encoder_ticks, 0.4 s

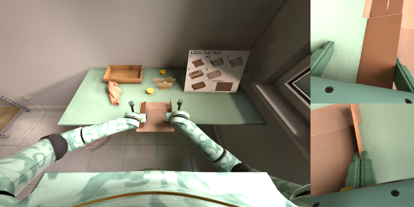R joints 15 16 -42 104 20 -88 -108, 460 -109 802, 58 1 -81, 0 -100 -1, 0. L joints 37 28 -73 99 29 -84 -82, 465 109 780, 57 -1 -82, -1 -100 1, 88. Torso joints 367. Base. Head 0 54. Camera 128 0 1393, 58 0 -81, 0 -100 0
2223,2228,1567,3229,2273,1044,819,0,2474,2366,1213,3171,2380,1097,1113,88,367,0,0,2048,2048,2666

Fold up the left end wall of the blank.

2224,2227,1567,3222,2273,1048,819,4,2479,2374,1223,3199,2404,1070,1113,60,367,0,0,2048,2048,2666
